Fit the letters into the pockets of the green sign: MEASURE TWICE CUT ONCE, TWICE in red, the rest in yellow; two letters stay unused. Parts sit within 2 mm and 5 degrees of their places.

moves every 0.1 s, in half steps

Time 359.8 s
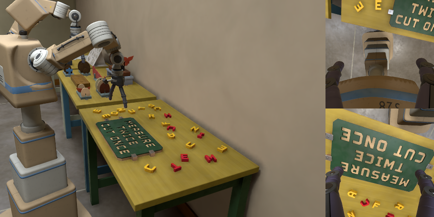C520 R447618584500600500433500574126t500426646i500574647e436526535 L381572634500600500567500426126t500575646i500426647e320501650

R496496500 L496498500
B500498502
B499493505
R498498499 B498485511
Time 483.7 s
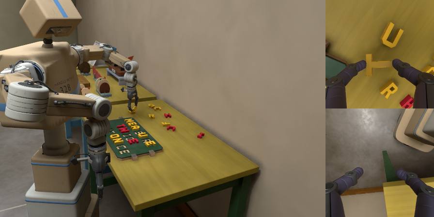C520 R454647440500600500469500595059t500462646i500537646e419557406 L459661674508597523533476591044t500530646i500470646e411567676

L463500411463414479500
L465500412461414483500
L463498411460414487500
L462498409458414493500
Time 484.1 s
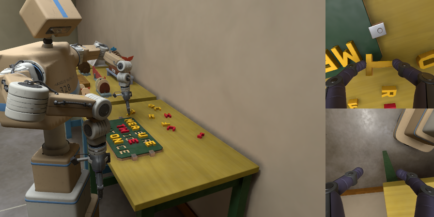C520 R454647440500600500469500595059t500462646i500537646e419557406 L452661655513599504471500596044t500530646i500470646e403567679

L462498409456414496500
L462500409455414500500
L463500411456416504500
L463500411453416510500
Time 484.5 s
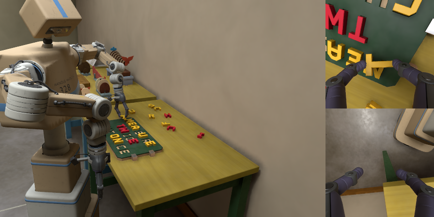C520 R454647440500600500469500595059t500462646i500537646e419557407 L445661636518597484422524558044t500530646i500470646e397567680

L463500411452416514500
L464500409451418518500
L463500411452422520500
L464506414452424525500
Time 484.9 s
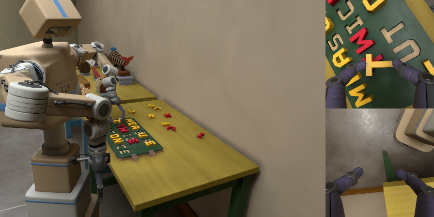C520 R454647440500600500469500595059t500462646i500537646e419557407 L438661617523590464403523496044t500530646i500470646e394568681

L469512420454430525500
L474518439464448523500
L481520461475466516500e520518493
L488520481486484508500
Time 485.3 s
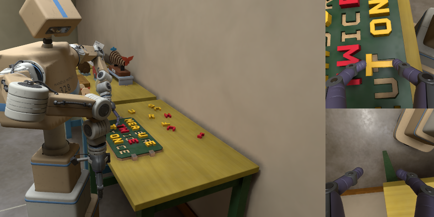C520 R454647440500600500469500595059t500462646i500537646e419557407 L434664604525583451410501456044t500530646i500470646e396572680

L495514492
L494508498
hold
hold
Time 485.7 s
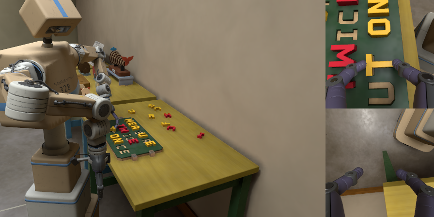C520 R454647440500600500469500595059t500462646i500537646e419556407 L433666603526583450411500454044t500530646i500470646e398573679

hold
L500498500
hold
L498500499
L496504499497500501500
L496506499
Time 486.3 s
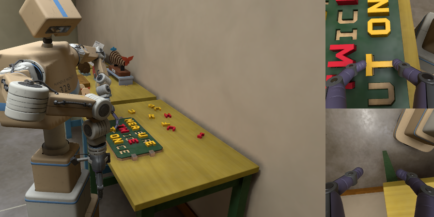C520 R454647440500600500469500595059t500462646i500537646e419556407 L433667603526582449411499454044t500530646i500470646e398574679

L498508499
L498508499
L496508499
hold
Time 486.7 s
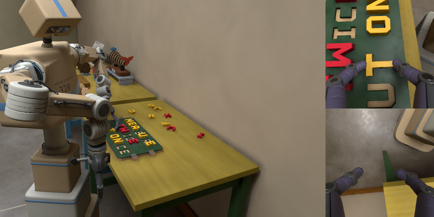C520 R454647440500600500469500595059t500462646i500537646e419556407 L433669602525582449411499454044t500530646i500470646e399575679

hold
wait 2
L500500500t500489498i500515497
Lt500496499i500505499
Lt500501500i500499500
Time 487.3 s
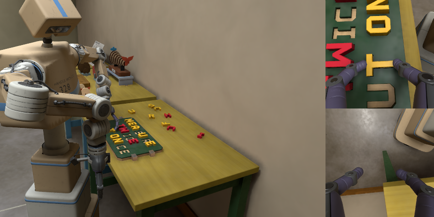C520 R454647440500600500469500595059t500462646i500537646e419556407 L433669602526582449411499454045t500531646i500470646e399575679

L498498499t500503500i500497500
L497490501t500504500i500495500
L499482502t500505500i500494501
L501472509t500503500
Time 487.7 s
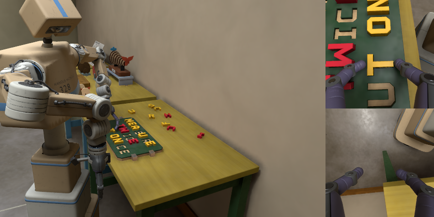C520 R454647440500600500469500595059t500462646i500537646e419556407 L433667603526582449411499454053t500536646i500466646e398574679

L503466520502498501500i500498501
L511468556506498502500
L521476591507496505500
L529486616509496505500
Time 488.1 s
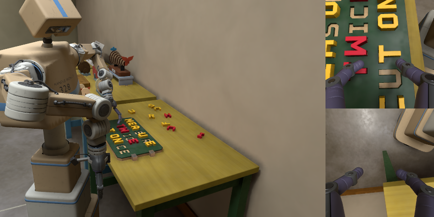C520 R454647440500600500469500595059t500462646i500537646e419556407 L436662613525584452412499452057t500537646i500464647e390567681

L532492630509494505500
L533498632511494506500
L532498634511494506500
L533498632511496506500
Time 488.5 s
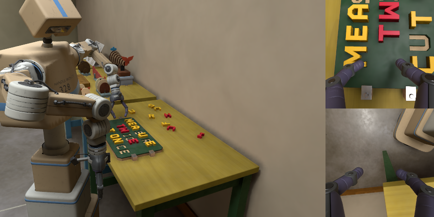C520 R454647440500600500469500595059t500462646i500537646e419556407 L443661642523588459414498448057t500537646i500464647e385563681

L533498632511496506500
L533498632511494504500
L533498632513494505500
L532504630513494505500
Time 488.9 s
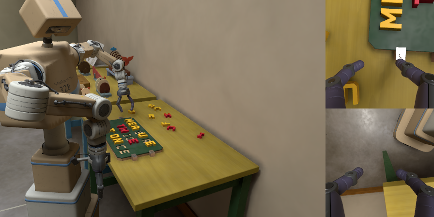C520 R454647440500600500469500595059t500462646i500537646e419556407 L450661670521591465416499445057t500537646i500464647e390565681

L531512621511494504500
L523522592509496504500
L515526557507498503500
L506524528e540518485
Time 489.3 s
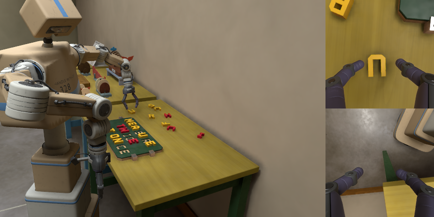C520 R454647440500600500469500595059t500462646i500537646e419556407 L455665690520593470418499442057t500537646i500464647e404571678

L501518509e520508493
L497508501
hold
hold
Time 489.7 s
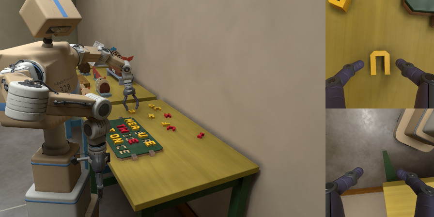C520 R454647440500600500469500595059t500462646i500537646e419556406 L455668692520594472418500442057t500537646i500464647e406572677

L499498497
L499500497t500499500i500501500
L498506495t500495499i500507499
L498512493t500496500i500504500
L500514496t500494499i500508498
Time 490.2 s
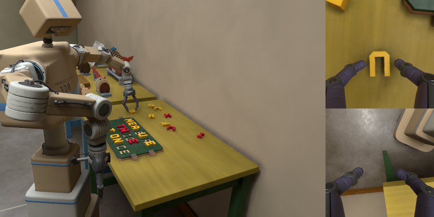C520 R454647440500600500469500595059t500462646i500537646e419556407 L455670691519594472418500442049t500533646i500468647e406573677

L499510497t500500501i500499500
Lt500501500
L499500497i500497501
L497498497502500501500
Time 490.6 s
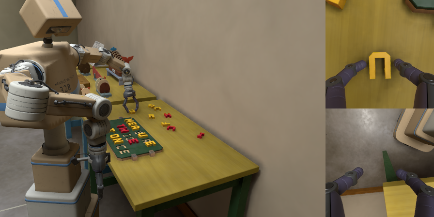C520 R454647440500600500469500595059t500462646i500537646e419556407 L455672691520594472418500442049t500533646i500468647e407574677

hold
hold
L498498499t500495500i500505500
L497498501499502497500
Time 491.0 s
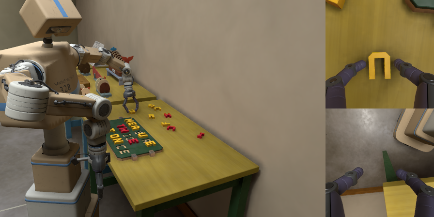C520 R454647440500600500469500595059t500462646i500537646e419556406 L455672691519594472418500442048t500532646i500468647e407574677

Lt500495500i500505500
Lt500495500i500506500
Lt500495500i500505500
L497496497t500498500i500502500
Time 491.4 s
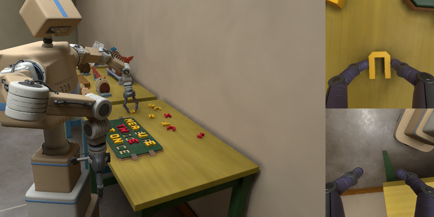C520 R454647440500600500469500595059t500462646i500537646e419556406 L455672691520594472418500443037t500527646i500473647e407574677

L497486497t500496499i500508498
L497474497t500491497i500516495
L495458490502504501500t500487496i500521493
L488450474504514501500
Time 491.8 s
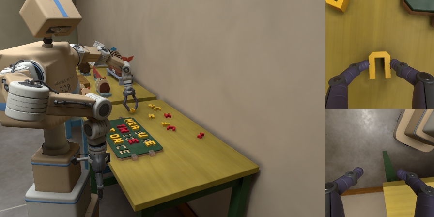C520 R454647440500600500469500595059t500462646i500537646e419556407 L455668690519594472417500444034t500526646i500475646e405572678

L476454439508536501500t500486496
L464464403513560501500
L455480376514576503500
L451490364511586504500
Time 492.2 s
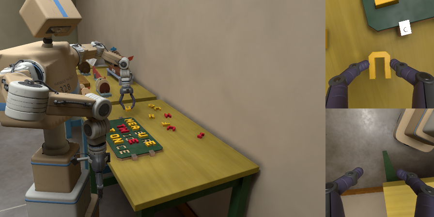C520 R454647440500600500469500595059t500462646i500537646e419556407 L448661673508596475402503479034t500525646i500475646e396566680

L451496359506590507500
L451498359502590507500
L448498356497592507500e566510484
L448498356495590509500e583516474
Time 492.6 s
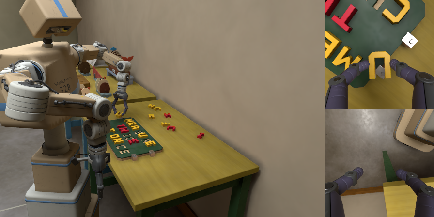C520 R454647440500600500469500595059t500462646i500537646e419556407 L438661644489597479410499543034t500525646i500475646e403567679

L452502362490586509500e599526460
L451512370487580512500e605532448
L463516400488562510500e588530448
L474518434491540507500
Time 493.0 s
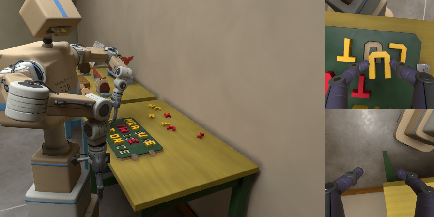C520 R454648440500600500469500595059t500462646i500537646e419556407 L429663618473595484446499584034t500525646i500475646e422573670

L485518466494520504500
L495514492
hold
L497500501
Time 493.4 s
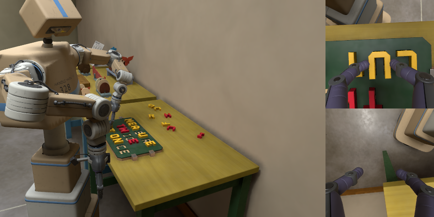C520 R454647440500600500469500595059t500462646i500537646e419556406 L427666614469594484454500589034t500525646i500475646e426576667

hold
hold
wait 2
L499498502
L499500504
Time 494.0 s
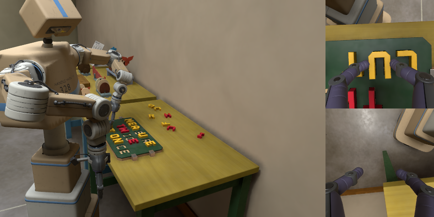C520 R454647440500600500469500595059t500462646i500537646e419556406 L427666614469594484454500589034t500525646i500475646e426576667

hold
L497498501
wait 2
L498500499
L497502497501500498500
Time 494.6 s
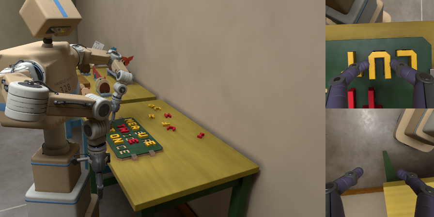C520 R454647440500600500469500595059t500462646i500537646e419556406 L427667614469594484454500589034t500525646i500475646e426576667

L497504497
L496506499503500499500
L498508499
L498508499
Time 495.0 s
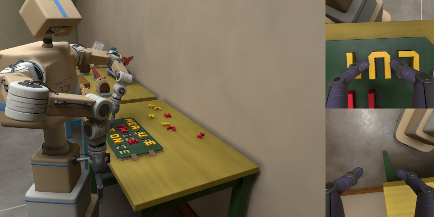C520 R454647440500600500469500595059t500462646i500537646e419556406 L427668614470594485454499589034t500525646i500475646e427577666

L497506501
hold
hold
Lt500493498i500510497
L497502501t500499500i500501500
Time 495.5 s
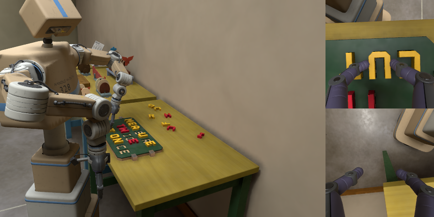C520 R454647440500600500469500595059t500462646i500537646e419556406 L427669614470594485454499589034t500526646i500475646e426577666

Lt500502500i500498500
L500498500t500504500i500496500
L500492500t500510500i500489501
L497482501t500512500i500486501
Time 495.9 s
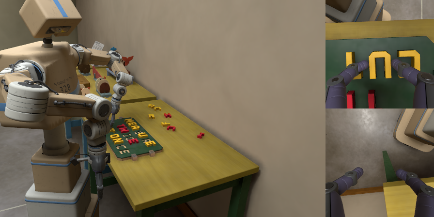C520 R454647440500600500469500595059t500462646i500537646e419557406 L427668614470594485454499589044t500531646i500471646e427577666

L492472510501498498500t500508500i500491500
L487466523503494499500t500502500i500497500
L473468554508484497500
L456476586513472494500
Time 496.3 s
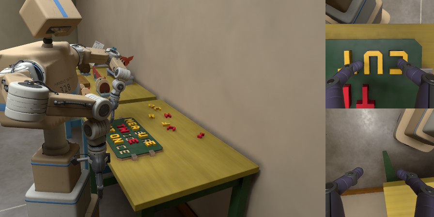C520 R454647440500600500469500595059t500462646i500537646e419556406 L424663619472595486449498586059t500538646i500462647e420573671

L445486612516464491500
L438494622517462489500
L436498628517460489500
L437498626515460489500
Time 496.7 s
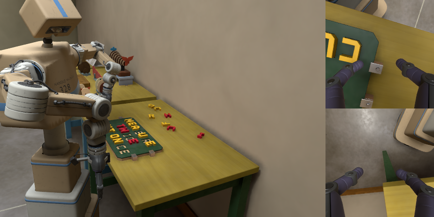C520 R454647440500600500469500595059t500462646i500537646e419556406 L413661644483598491427494568059t500538646i500462647e391565681

L436498628516458487500e358460497
L436498628514458486500e365462483
L438504624512458485500e390470475
L442512613511462487500e419480476
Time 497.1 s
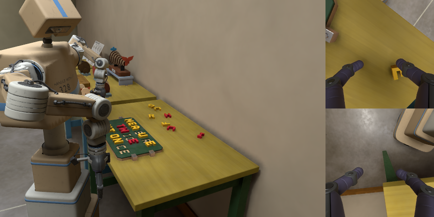C520 R454647440500600500469500595059t500462646i500537646e419556407 L400662671494600496409496542059t500538646i500462647e363557678

L456520586508472490500e453494484
L472524556505482493500
L487522529504490495500
L495516509
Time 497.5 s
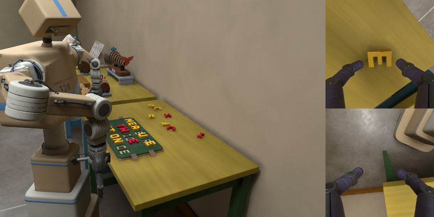C520 R454647440500600500469500595059t500462646i500537646e419556407 L394667685500600499404500528059t500538646i500463647e357557676

L498508499
hold
hold
hold
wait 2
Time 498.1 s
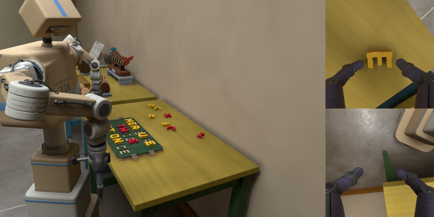C520 R454647440500600500469500595059t500462646i500537646e419556407 L394668685500600500404500527059t500538646i500463647e358558676

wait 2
L498504495
L496512494501500503500
L497514497
L499512497500500500500
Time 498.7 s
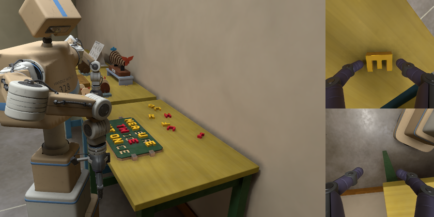C520 R454647440500600500469500595059t500462646i500537646e419556407 L394671685499600500404499527059t500538646i500463647e359559677

L499506497
hold
hold
hold
L497498501t500495500i500505500
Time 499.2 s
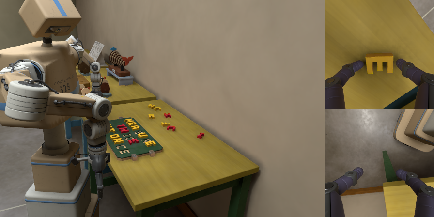C520 R454647440500600500469500595059t500462646i500537646e419556407 L394672684499600500404499527058t500538646i500463647e360559677

L497500501
L498500499501500498500t500495500i500505500
Lt500495500i500505500
Lt500495500i500505500
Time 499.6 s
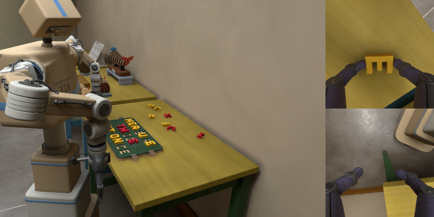C520 R454647440500600500469500595059t500462646i500537646e419556407 L394672685500600500404500527047t500531646i500468647e360559677

L498496499t500499500i500502500
L498486499t500495499i500509498
L499474497t500490497i500517495
L504460491500504500500t500486496i500521494
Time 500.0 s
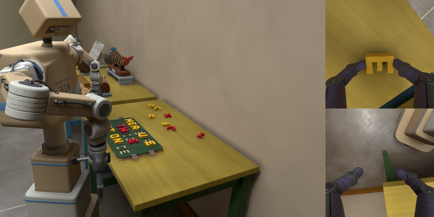C520 R454647440500600500469500595059t500462646i500537646e419556407 L394669684500600500404500528045t500531646i500470646e358558677

L512454479500510500500
L530456449500526500500t500485496i500521494e504494500
L550466419500544500500e526502510
L566480395500556500500e561516521
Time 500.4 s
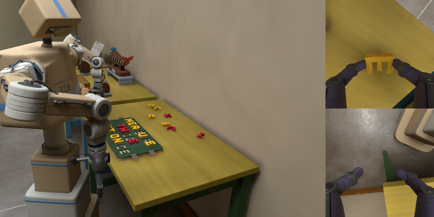C520 R454647440500600500469500595059t500462646i500537646e419557407 L402661672500600501413500549044t500530646i500470646e359556677

L572492384499560502500e594526527
L572500378499564502500
L570498377498564499500
L567498376498564499500
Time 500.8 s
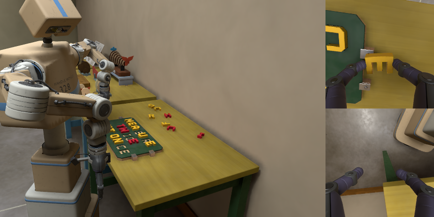C520 R454647440500600500469500595059t500462646i500537646e419556407 L417661647500600500444500583044t500530646i500470646e383563681

L565498375500562500500
L563498374500562500500e683544446
L564498370498562499500e686516417
L562496372498562499500e674490391
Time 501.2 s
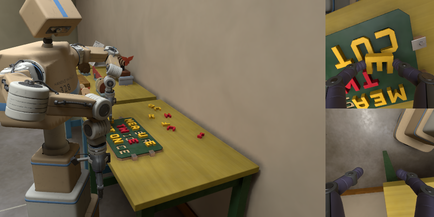C520 R454647440500600500469500595059t500462646i500537646e419556407 L431661620500600500486500599044t500530646i500470646e421571671

L561496373500564500500e654480372
L557496372499564502500e624476361
L555496371500564500500e596480361
L554498371498564499500e569492370
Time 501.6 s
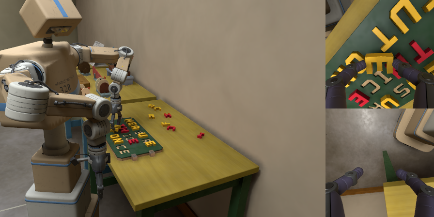C520 R454647440500600500469500595059t500462646i500537646e419556406 L444661594500600501532499595044t500530646i500470646e448566643

L552498370498564499500e550498375
L552498368498564499500e536498372
L550498369498564499500
L547502372498562499500
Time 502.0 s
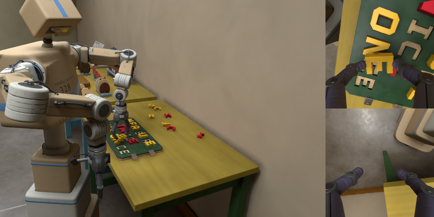C520 R454648440500600500469500595059t500462646i500537646e419556406 L455661566499600500571500570044t500530646i500470646e457566615

L541506381498558499500
L530514409498544499500
L520518441497530497500
L509518476497514497500
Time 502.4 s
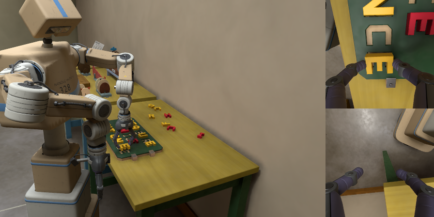C520 R454648440500600500469500595059t500462646i500537646e419556407 L461665548500600500588500547044t500530646i500470646e456568595

L501512496
L499506504
hold
hold
hold
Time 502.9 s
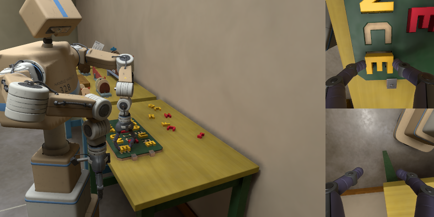C520 R454647440500600500469500595059t500462646i500537646e419556407 L462666548500600499588500547044t500530646i500470646e455569594

hold
hold
L496498505
L495498507
hold
